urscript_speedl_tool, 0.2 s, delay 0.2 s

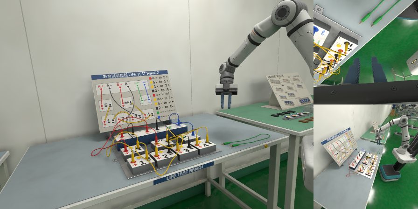R 354 214 957, -21 85 -49, 92 1 -39, 23. Base. Camera 421, -1 19 98, 100 7 0

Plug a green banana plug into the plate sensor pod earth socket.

speedl(in_tool([0.001, 0.073, 0.049, 0.61, -0.45, 0.71]), a=5)
rq_move(203)
set_base([0.000, 0.000, 0.00])
